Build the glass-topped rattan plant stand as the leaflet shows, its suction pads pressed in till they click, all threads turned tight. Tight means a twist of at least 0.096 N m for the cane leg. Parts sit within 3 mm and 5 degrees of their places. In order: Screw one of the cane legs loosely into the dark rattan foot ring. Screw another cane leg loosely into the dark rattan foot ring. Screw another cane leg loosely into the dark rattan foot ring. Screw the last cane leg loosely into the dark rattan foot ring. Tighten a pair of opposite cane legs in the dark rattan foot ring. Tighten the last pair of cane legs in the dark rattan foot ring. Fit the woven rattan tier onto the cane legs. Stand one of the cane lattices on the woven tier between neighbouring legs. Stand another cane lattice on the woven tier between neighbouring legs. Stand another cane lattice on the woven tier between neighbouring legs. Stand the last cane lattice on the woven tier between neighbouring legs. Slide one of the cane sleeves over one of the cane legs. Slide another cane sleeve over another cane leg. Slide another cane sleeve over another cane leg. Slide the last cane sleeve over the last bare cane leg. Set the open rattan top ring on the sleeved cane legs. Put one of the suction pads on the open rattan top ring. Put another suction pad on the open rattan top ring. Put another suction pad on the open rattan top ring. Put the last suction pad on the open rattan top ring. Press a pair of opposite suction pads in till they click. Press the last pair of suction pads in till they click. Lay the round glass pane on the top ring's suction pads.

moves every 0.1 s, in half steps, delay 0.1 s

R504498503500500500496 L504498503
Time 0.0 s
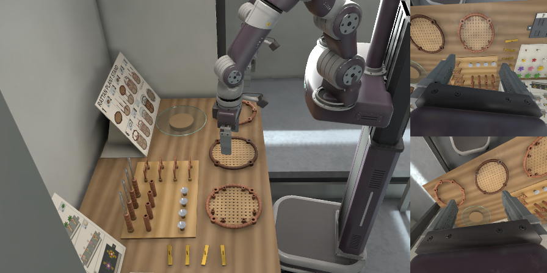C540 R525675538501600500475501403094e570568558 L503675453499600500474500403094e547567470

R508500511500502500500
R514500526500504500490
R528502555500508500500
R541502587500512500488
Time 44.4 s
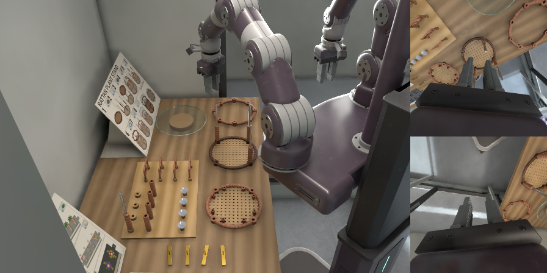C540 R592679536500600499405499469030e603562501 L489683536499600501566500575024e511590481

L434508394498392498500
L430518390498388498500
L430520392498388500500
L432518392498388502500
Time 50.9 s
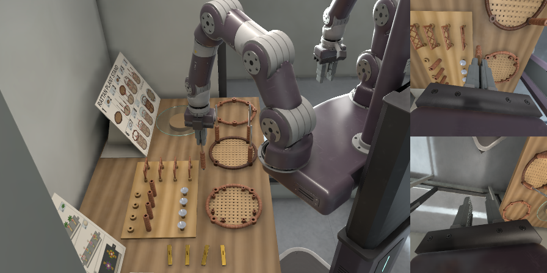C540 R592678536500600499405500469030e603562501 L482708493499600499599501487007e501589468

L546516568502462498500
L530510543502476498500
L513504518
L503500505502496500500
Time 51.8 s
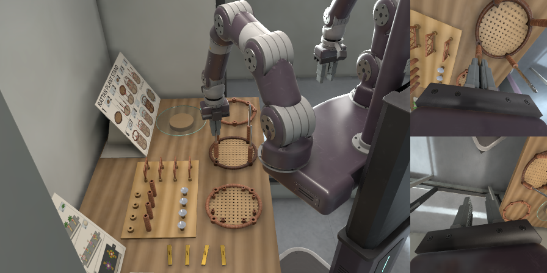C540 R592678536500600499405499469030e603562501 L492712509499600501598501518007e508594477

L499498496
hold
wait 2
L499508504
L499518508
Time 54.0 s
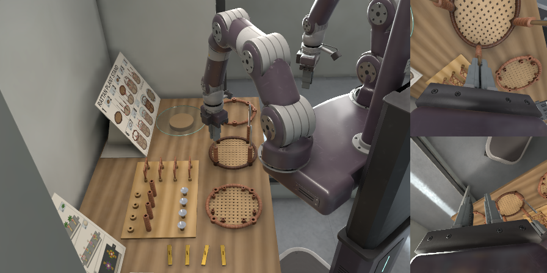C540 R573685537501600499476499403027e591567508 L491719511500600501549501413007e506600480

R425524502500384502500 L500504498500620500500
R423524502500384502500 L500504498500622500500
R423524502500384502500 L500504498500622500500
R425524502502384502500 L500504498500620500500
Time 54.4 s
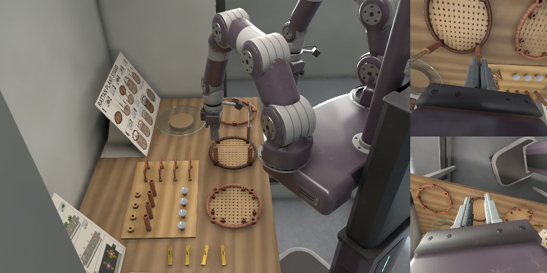C540 R559690538501600499547498412027e583571511 L491719511500600501476501403007e506600480

R423526502502382502500 L500504498500622500500
R423526502500384502497 L500504498500622500500
R423524502500384502500 L500504498500622500500
R425524502500384502500 L500504498500622500500
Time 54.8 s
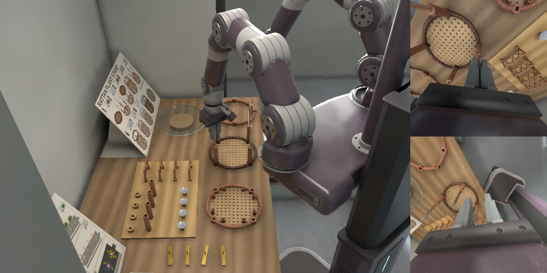C540 R542696539502600499599498485024e570580514 L491719511500600501406500465007e506600480

R427524503500388502500 L500504498500622500500
R433522502500398502500 L500504498500622500500
R451516502501426504500 L500504498500622500500
R470510499501452504500 L500504498500622500500
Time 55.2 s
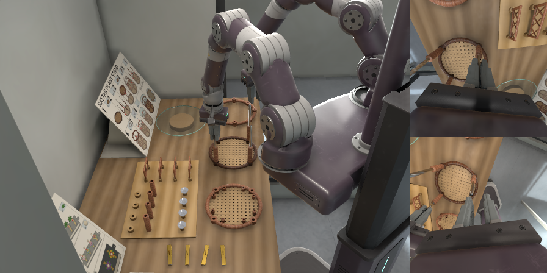C540 R529701540501600499585499553024e562588515 L491719511500600501413500550007e506600480

R486504500500476502500 L502504498500622500500
R494500499 L502504498500622500500
L500504498500620500500
R500498500 L500504498500620500500
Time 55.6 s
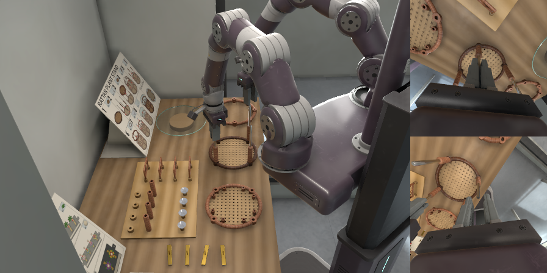C540 R527702540501600499579500562024e561589515 L491719511500600501472499596007e506601480

L500504498500622500500
L500504498500618500500
L500504498500602500500
L500504498500580500517
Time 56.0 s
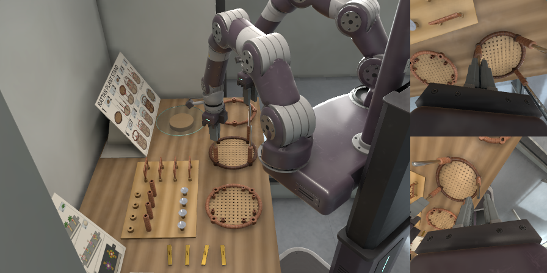C540 R527702540501600499579500561024e561589515 L491719511500600501559500581007e506601480

L500504498500546500500
hold
hold
L502494498500500500500
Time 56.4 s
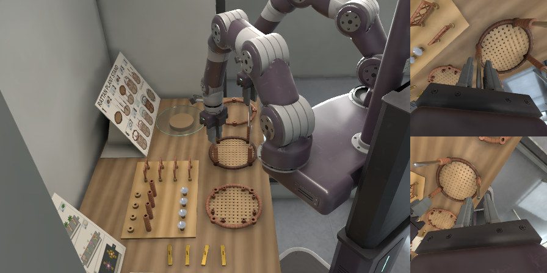C540 R526702540501600499579500561024e561589515 L491720511500600500574500567024e506601480

L502480498
L502462498
L502436498
L502422498500498500500
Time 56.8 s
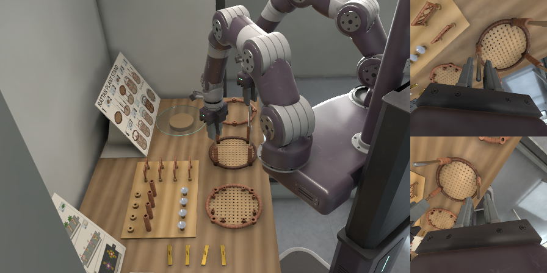C540 R526702540501600499579500561024e561589515 L491714511500600501574500567024e507598479

L502436498500482500500
L500462498498462500500
L500482500498430500500
L500492500500404500500
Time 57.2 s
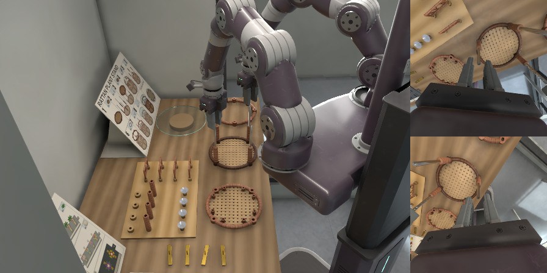C540 R527702540501600499579500561024e561589515 L491703510500600500561500580024e509589474

L502498498500388500500
L502498498500386500500
L502496498500384500500
L502496498500384500500
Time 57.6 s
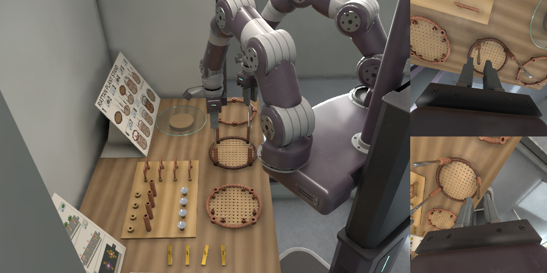C540 R526702540501600499579500561024e561589515 L491703511500600501485499599024e509589474

L500498498500384500500
L500498500500384500500
L500496498500384500500
L502496498500384500500
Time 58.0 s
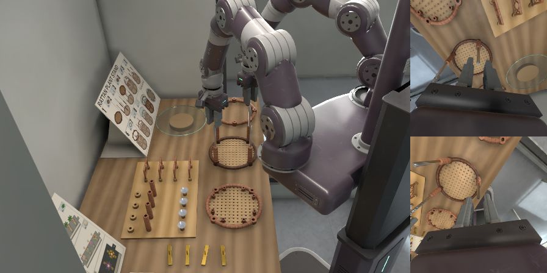C540 R526702540501600499579500561024e561589515 L491702511500600501417499555024e509588474

L502496498500384500500
L502496498500384500500
L502496498500386500500
L502498498500384500500
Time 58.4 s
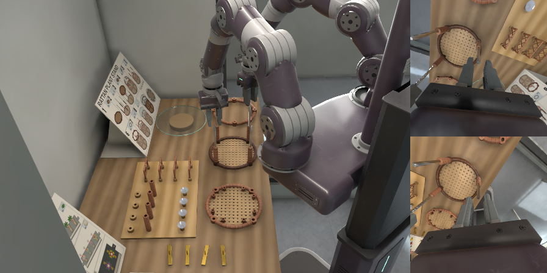C540 R526702540501600499579500561024e561589515 L491702510499600501403500475024e510588474

L500498500500384500500
L500496498500384500500
L500496498500384500500
L502496498500384500500
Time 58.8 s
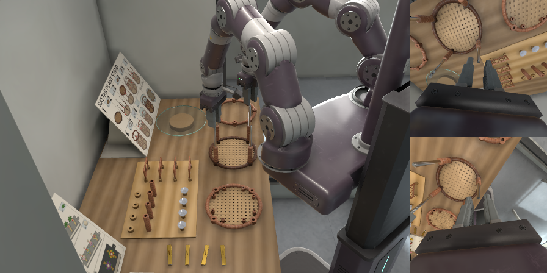C540 R526702540501600499579500561024e561589515 L491702510499600500463500407024e510588473

L502498498500384500500
L502496498500384500500
L502496498500384500500
L500496500502384502500
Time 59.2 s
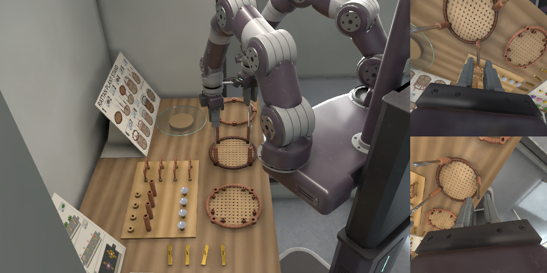C540 R526702540501600499579500561024e561589515 L491701510500600500545500410024e510588473

L500498498502384502500
L502498498500384500500
L502496498500386500500
L502496498500392500500
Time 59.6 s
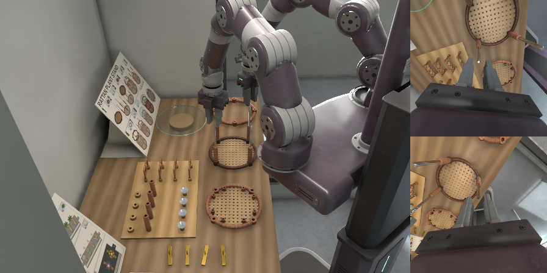C540 R526702540501600499579500561024e561589515 L491701510500600500596501473024e510587473

L502498498502416500500
L500498498500442500500
L500498498500472500500
hold
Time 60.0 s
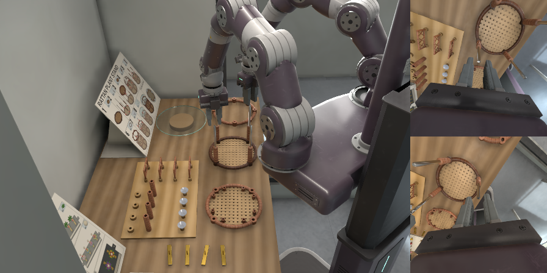C540 R526702540501600499579500561024e561589515 L491701510500600500599500517024e510587473

hold
hold
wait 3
R501498496
hold
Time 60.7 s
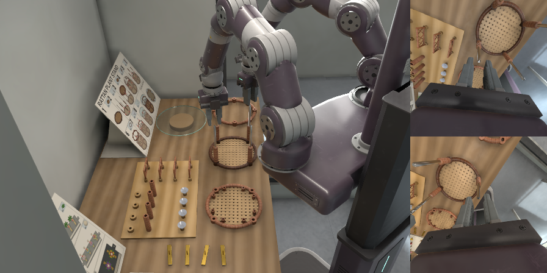C540 R526702540501600499579500561024e561589515 L491701510500600501598500518024e510587473

R502498498
hold
R502500498 L502500498
R500512498 L502512498
R500528498 L502528498
R500544500 L500544500
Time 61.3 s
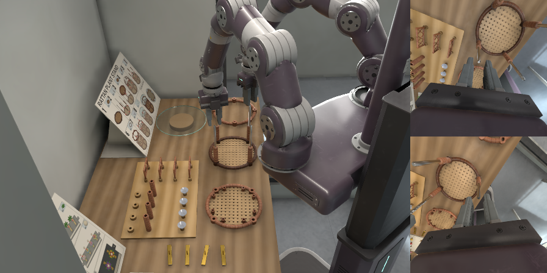C540 R526704540501600499579500561024e560591516 L491703510500600501598500518024e509589474

R502554500 L500554500
R502560498502500502500 L500560500
R502556498 L502556498
R502544498 L502544498502500502500
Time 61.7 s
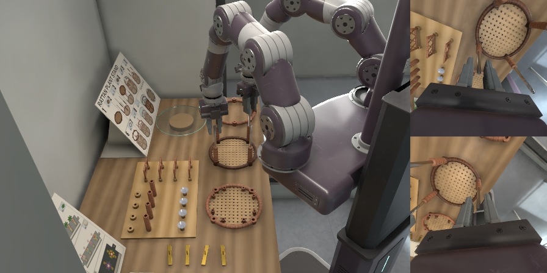C540 R526714540501600499579500561024e557597518 L491713511500600500598500518024e507596478

R502530498 L502530498
R500516498 L500516498
R500504498500500500476 L503504496500500500476
hold
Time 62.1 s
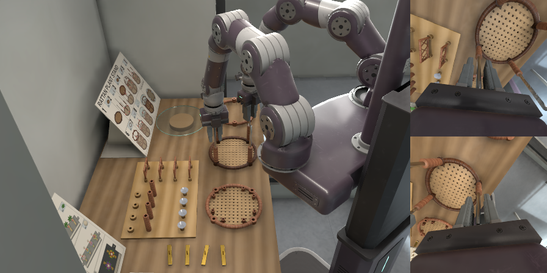C540 R526721540500600499579500561021e555603519 L491720511499600501598501518019e506602480

hold
L500498500
R502498498500504500500 L500498500500504500500
R502498498500528500500 L500498500500528500500
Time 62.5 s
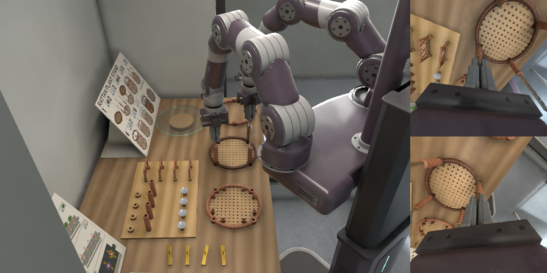C540 R526721540501600499579500561007e555603519 L491720511500600501598500518007e506602480

R502498498500558500500 L500498498500558500500
R502498498500588500500 L500498498500588502500
R502498498500608502500 L502498498500608502500
R500498500500620502500 L502498498500620500500
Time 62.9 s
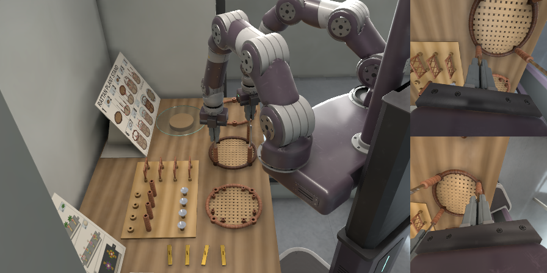C540 R527721540500600500600500508007e555603519 L491720511499600501592501461007e507602480

R500498500500622500500 L500498498500622500500
R500498500500622500500 L500498498500620500500
R500498498500620502500 L500498498500620500500
R502498498500620502500 L502498498500622500500
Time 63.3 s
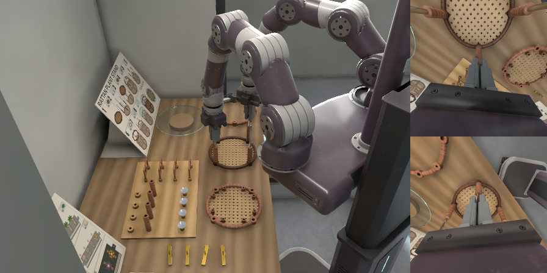C540 R526721540501600500570499428007e555603519 L491720511499600501529501404007e506602480

R502498498500620502500 L502498498500620502500
R500498498500622502500 L502498498500620502500
R500498498500622502500 L500498498498620500500
R500498500500618502500 L500500498498620500500
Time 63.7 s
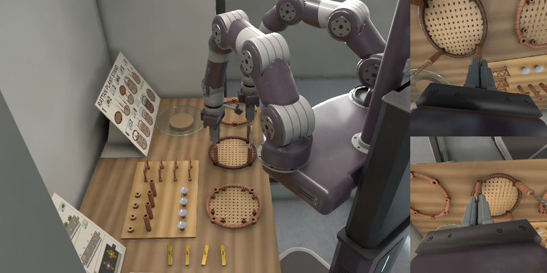C540 R527721540501600500501500400007e555603519 L491720511499600501456500410007e507602480

R500498500500620502500 L500498498500622500500
R500498500500622502500 L502498498500622500500
R502498500500620502500 L502498498500620502500
R502498498502620502500 L502498498500620502500
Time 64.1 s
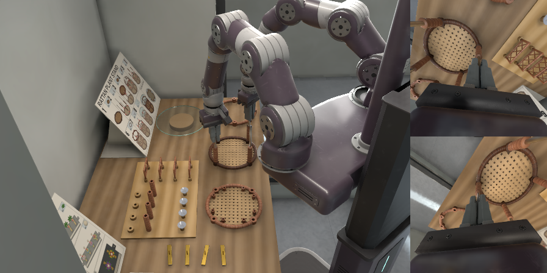C540 R526722540501600499418500443007e555603519 L491720511499600501401499487007e506602480

R502498498502620502500 L500498498500620500500
R500498500500620500500 L500498498498620500500
R500498500500620500500 L500498498498620502500
R502498500502620502500 L500498498500620502500
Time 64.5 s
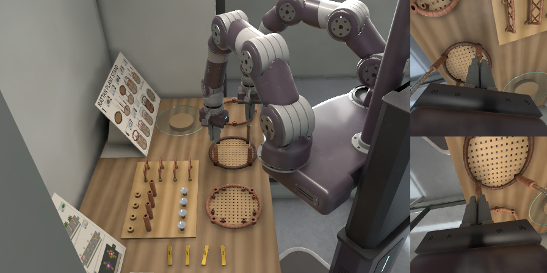C540 R526722540501600499403501525007e555603519 L491720511500600501426499567007e506602480

R502498498502620502500 L500498498500620502500
R502498498500620500500 L500498498500620502500
R502498498500620500500 L500498498500620502500
R502498498500622500500 L500498498500622502500
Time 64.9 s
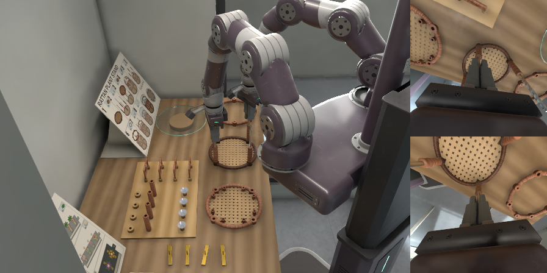C540 R526722540500600499447501585007e555603519 L491721511500600501492499600007e506602480

R502498498500618500500 L500498498500618502500
R502498498500600500500 L500498498500600502500
R502498498500578500500 L500498498500578502500
R502498498500546500500 L500498498500546502500
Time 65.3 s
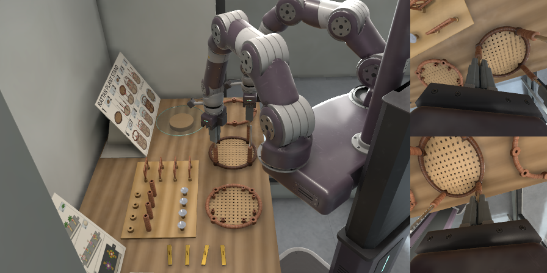C540 R526722540500600499522501598007e555603519 L491721511500600501565500576007e506602480

hold
hold
hold
R502498498500500500517 L500498498500500500517
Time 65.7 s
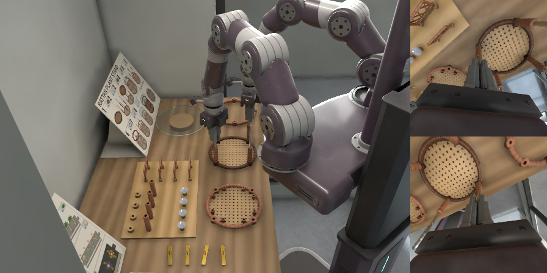C540 R526722540500600499535500594007e555603519 L491721511499600501574500567007e506602480

hold
L502498498500500502500
hold
R500498500500484500500 L502498500500484500500
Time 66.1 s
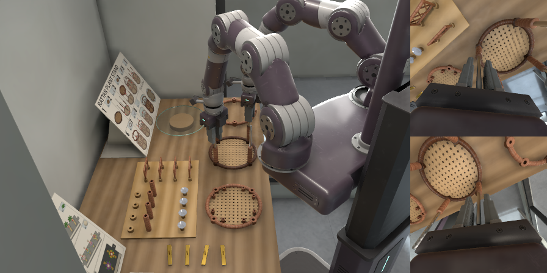C540 R527722540500600499535500594024e555603519 L491721510499600500574500567024e506602481

R500498498502456500500 L500498500500456500500
R500498498502426500500 L500498498500426500500
R502498498500400500500 L501498496500400500500
R502498498500386500500 L502498498500386500500
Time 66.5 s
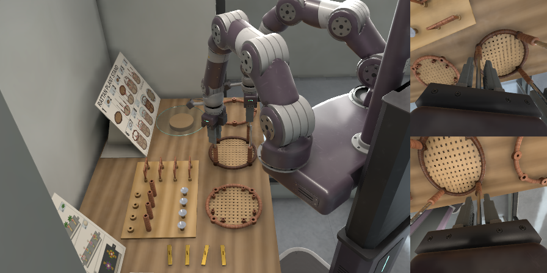C540 R526722540500600500487500599024e555603519 L491721510500600500534500594024e506602480

R502498498500380500500 L502498500500382502500
R502498498500378500500 L502498500500378502500
R500498500500380500500 L500498498502380500500
R500498500500380500500 L500498498502380500500
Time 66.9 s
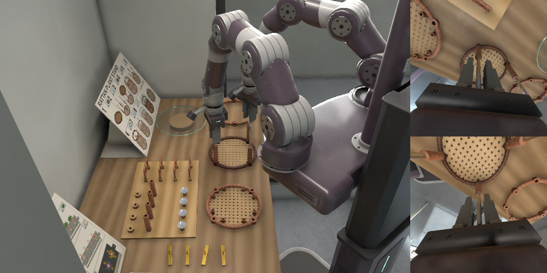C540 R527722540500600500422500563024e555603519 L491720511499600500460499592024e506602481

R500498498502380500500 L502498498500380500500
R502498498502382500500 L502498498500380500500
R502498498500380500500 L502500498500380500500
R502498498500380498500 L500500498500380500500
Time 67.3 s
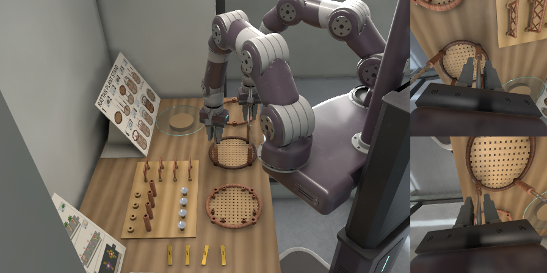C540 R526722540500600500402500482024e555603519 L491720511499600501404499529024e506602480

R502498498502380498500 L500498498500380500500
R500498498502380500500 L500498498502380500500
R500498498500380500500 L502498498502380500500
R502498500500380500500 L502498498500380500500
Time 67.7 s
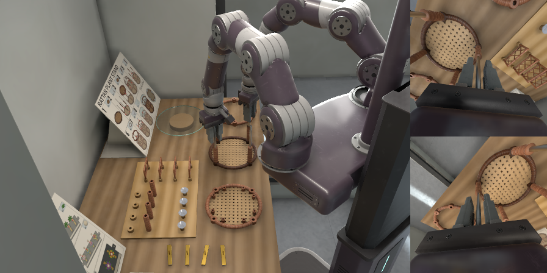C540 R526722540500600500451500413024e555603519 L491721510499600501416500446024e506602480

R502498500500380500500 L502498500500380500500
R500500500502380500500 L502498500500380500500
R500500498502380498500 L502498498502380500500
R502498498502378498500 L500498498502378500500
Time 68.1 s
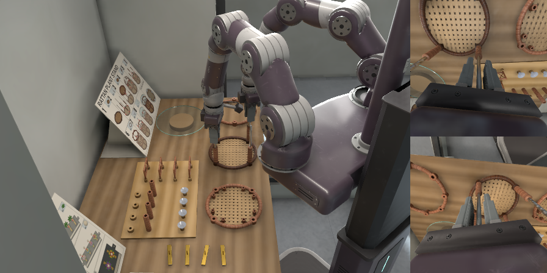C540 R526722540500600500544499410024e555603519 L491721511499600500498500400024e506602480

R502496498500380500500 L500498498500380500500
R500498498500380500500 L502498498500380500500
R500498500502380500500 L502498498500380500500
R502498500502378500500 L502498498502380502500
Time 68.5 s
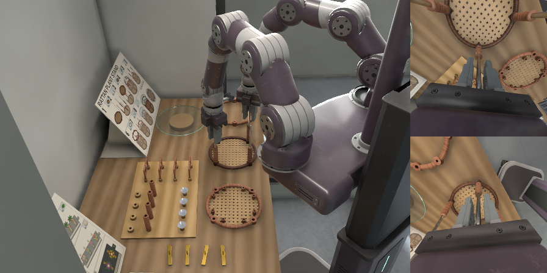C540 R526722540501600499594499466024e555603519 L491720511499600500567501426024e506602480

R502498498500382500500 L500498498502382502500
R502498498500390500500 L502498498500390500500
R500498498500408500500 L502500500500408500500
R500498498500440500476 L500500500500438500476
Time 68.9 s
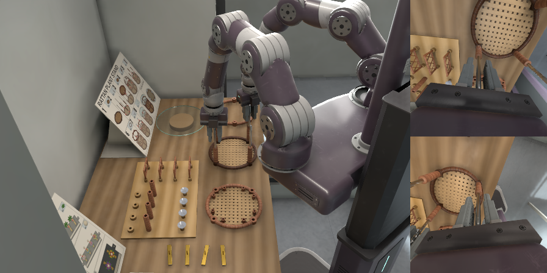C540 R527722540500600500589500545024e555603519 L491720511499600500600501499024e507602480

R500498498500472500500 L500498498
hold
L502498498500500500500
R502498500500516502500 L502498498500516500500
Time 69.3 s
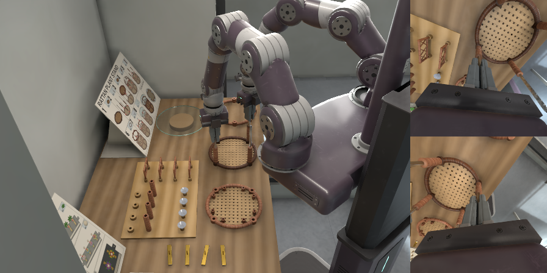C540 R526722540501600499579500562007e555603519 L491721511500600500598500518007e506602480

R502498500500544502500 L502498498500544500500
R502498498500576500500 L502498498500574500500
R502500498500600500500 L500498498500600500500
R502500498500614500500 L500498498500614500500
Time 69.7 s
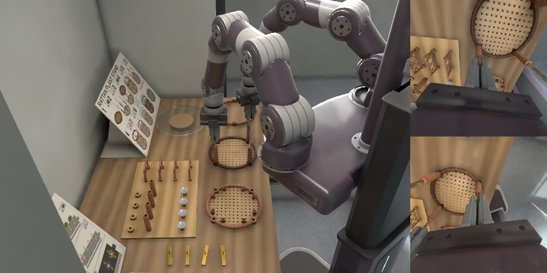C540 R526722540501600499598500518007e555603519 L491721511500600500595501470007e506602480

R502500498500620502500 L500498498500620500500
R502500500500620502500 L500498498500620500500
R502500500500620500500 L500498498500620500500
R502500500500618500500 L500498498500618500500
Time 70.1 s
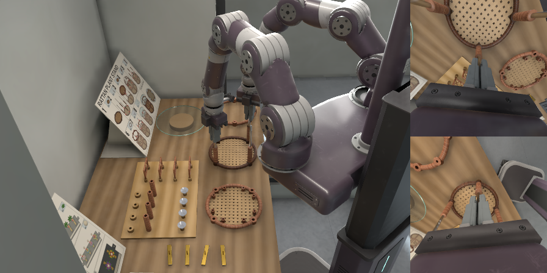C540 R526722540500600499583499445007e555603519 L491721511499600501549501413007e507602480

R502500498500620502500 L500498498500620500500
R502500498500622502500 L500498498500622500500
R502500498500620502500 L500498498500620500500
R502500498500620502500 L500498498498620500500
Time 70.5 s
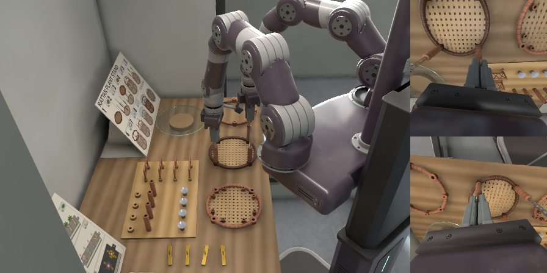C540 R527722540501600499512499401007e555603519 L491721511499600501465501406007e506602480

R500500498500620502500 L500498498498620500500
R500500498500620502500 L500498498498620500500
R500500498500620502500 L500498498498620502500
R500500500500620502500 L502498498498620502500
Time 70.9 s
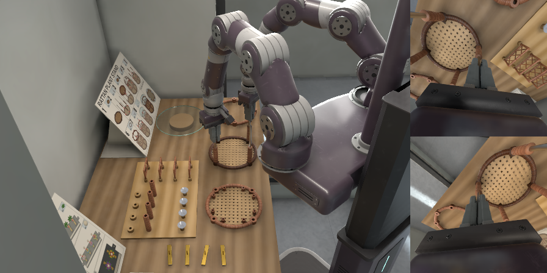C540 R527722540501600499432500427007e555603519 L491721511499600501406500466007e506602480

R500500500500620502500 L502498498498620500500
R500500498500620502500 L500498498498620500500
R500500498500620502500 L500498498500620502500
R500500498500620502500 L500498498500620502500
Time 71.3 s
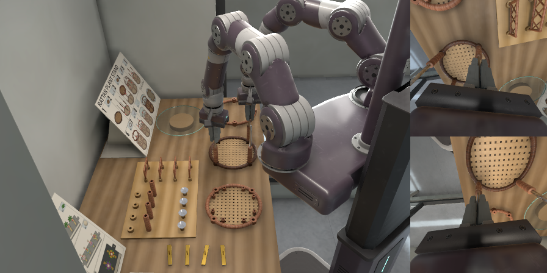C540 R527722540501600499400501504007e555604519 L491721511500600501413499550007e506602480

R500500498500620502500 L502498498498620502500
R500500500500620502500 L500498498500620502500
R500500500500620502500 L500498498500622502500
R500500500500620502500 L500498498500620502500
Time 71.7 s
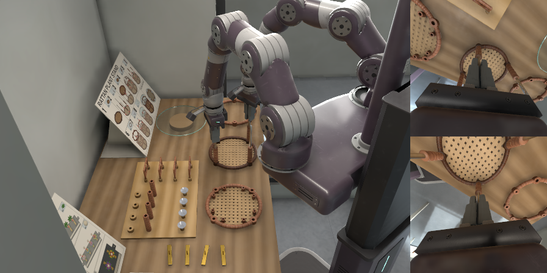C540 R527722540501600499438501579007e555603519 L491721511500600501482499598007e506602480

R500500498500620502500 L500498498500620502500
R500500498500612502500 L500498498500610502500
R500500500500592500500e502502502 L500498500500592502500e499498508
R500500500500562500500 L500498500500564502500
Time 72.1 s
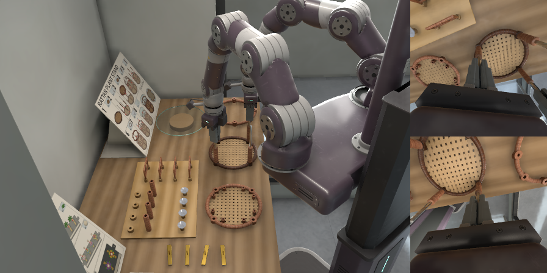C540 R527722540501600499522501597007e555604519 L491721511500600500565500576007e506602481

R500500500502530502500 L500498498500530502500
hold
hold
hold
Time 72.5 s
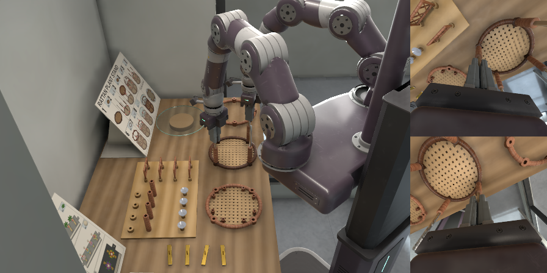C540 R526722540500600499535500594007e555604519 L491721510499600500574500567007e506602481

R502500498500498500517 L500498500500500500517
hold
hold
L502498498
